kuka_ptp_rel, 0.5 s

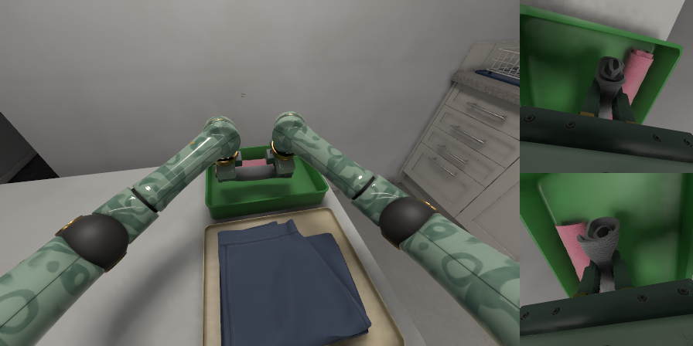R joints 72 13 -50 72 68 -106 -20, 683 -116 94, 41 2 -91, -91 -6 -41, 18. L joints 75 3 -55 65 64 -107 -6, 677 42 95, 43 3 -90, 90 6 43, 16. Torso joints 235. Base. Head -6 42. Camera 195 -9 526, 74 -8 -67, -10 -99 0

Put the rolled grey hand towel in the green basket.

R: PTP_REL {A1 1.04, A2 -5.70, A3 -2.68, A4 -19.03, A5 -10.69, A6 20.99, A7 -12.82}
R: GRIP(9.9)
L: PTP_REL {A1 2.15, A2 -6.02, A3 -3.52, A4 -22.23, A5 -9.45, A6 22.18, A7 -13.49}
L: GRIP(10.6)
